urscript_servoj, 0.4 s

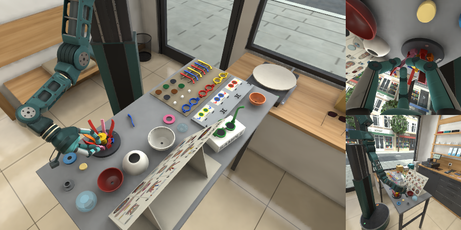R joints 25 28 56 54 -82 139, 493 -27 81, -24 58 -78, -92 -40 -1, 14, tips 0 -16 153, 13 7 152, -14 8 152. Torso joints 826. Base. Camera 943 234 759, -65 6 -75, 8 100 1
servoj([0.4363, 0.4811, 0.9821, 0.9446, -1.4327, 2.4228])
rq_move(230)
set_thumb([0.000, -0.016, 0.153])
set_index([0.013, 0.007, 0.152])
set_middle([-0.014, 0.008, 0.152])
set_torso([0.826])
set_base([0.000, 0.000, 0.0000])

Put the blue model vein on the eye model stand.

servoj([0.4787, 0.5623, 0.8985, 0.9423, -1.4720, 2.3828])
rq_move(221)
set_thumb([0.000, -0.019, 0.153])
set_index([0.016, 0.009, 0.152])
set_middle([-0.016, 0.009, 0.152])
set_base([0.000, 0.000, -0.0001])
